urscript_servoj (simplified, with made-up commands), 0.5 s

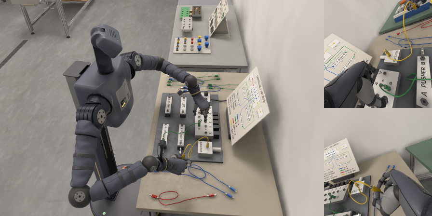R joints 10 57 -32 126 47 -37 80, 460 -129 167, 4 82 -57, 98 -14 -13, 2, tips 17 34 106, 19 57 108, 6 45 62, -10 43 56, -22 42 51. L joints 18 58 -30 117 60 -56 5, 477 232 118, 2 -9 -100, -82 57 -7, 46, tips 15 -5 123, 15 -89 124, 6 -44 74, -10 -41 66, -21 -39 59. Torso joints 748. Base. Camera 649 -961 1250, -24 71 -66, 96 29 -4
right: servoj([0.1827, 0.9944, -0.5584, 2.1912, 0.8265, -0.6470, 1.3999])
right: rq_move(250)
right: set_thumb([0.017, 0.034, 0.106])
right: set_index([0.019, 0.057, 0.108])
right: set_middle([0.006, 0.045, 0.062])
right: set_ring([-0.010, 0.043, 0.056])
right: set_little([-0.022, 0.042, 0.051])
left: servoj([0.3142, 1.0132, -0.5179, 2.0414, 1.0421, -0.9688, 0.0850])
left: rq_move(132)
left: set_thumb([0.015, -0.005, 0.123])
left: set_index([0.015, -0.089, 0.124])
left: set_middle([0.006, -0.044, 0.074])
left: set_ring([-0.010, -0.041, 0.066])
left: set_little([-0.021, -0.039, 0.059])
set_torso([0.748])
set_base([0.000, 0.000, 0.0000])

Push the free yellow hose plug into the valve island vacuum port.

right: servoj([0.2109, 0.9339, -0.5649, 2.1309, 0.9058, -0.4623, 1.3330])
right: rq_move(255)
right: set_thumb([0.018, 0.042, 0.103])
right: set_index([0.020, 0.049, 0.104])
right: set_middle([0.006, 0.045, 0.063])
right: set_ring([-0.010, 0.044, 0.055])
right: set_little([-0.021, 0.041, 0.052])
left: servoj([0.4744, 0.9265, -0.5278, 2.1337, 1.0422, -1.1473, 0.2387])
left: rq_move(129)
set_base([0.000, 0.000, 0.0001])
